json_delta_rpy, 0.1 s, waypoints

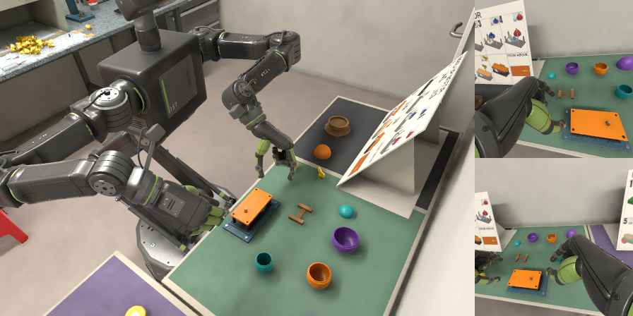R 441 -345 156, 21 66 -72, 94 -33 -2, 5, tips 15 32 124, 16 61 126, 6 43 74, -10 40 66, -22 39 59. L 483 -141 85, 16 -42 -89, -95 -30 -3, 39, tips 15 -9 124, 15 -84 125, 6 -44 74, -10 -40 65, -21 -39 60. Camera 709 -695 683, -39 64 -67, 88 47 -6

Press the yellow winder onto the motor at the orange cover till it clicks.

{"right": {"position": {"x": -0.2, "y": -0.3, "z": -0.2}, "rotation": {"roll": -0.6, "pitch": -0.7, "yaw": -0.1}, "grip": 0.05, "thumb": {"thumb_x": 0.1, "thumb_y": -0.1, "thumb_z": 0.0}, "index": {"index_x": 0.3, "index_y": -1.0, "index_z": 0.1}, "middle": {"middle_x": -0.1, "middle_y": 0.1, "middle_z": -0.9}, "ring": {"ring_x": -0.1, "ring_y": 1.2, "ring_z": -1.2}, "little": {"little_x": 0.2, "little_y": 0.0, "little_z": 0.0}}, "left": {"position": {"x": 14.7, "y": 46.4, "z": -3.7}, "rotation": {"roll": -1.6, "pitch": -0.1, "yaw": 12.7}, "thumb": {"thumb_x": 0.0, "thumb_y": -0.1, "thumb_z": 0.0}, "index": {"index_x": 0.0, "index_y": -0.2, "index_z": 0.0}, "middle": {"middle_x": 0.0, "middle_y": 0.4, "middle_z": -0.4}, "ring": {"ring_x": 0.0, "ring_y": -0.1, "ring_z": 0.7}, "little": {"little_x": 0.4, "little_y": -0.1, "little_z": 0.4}}}
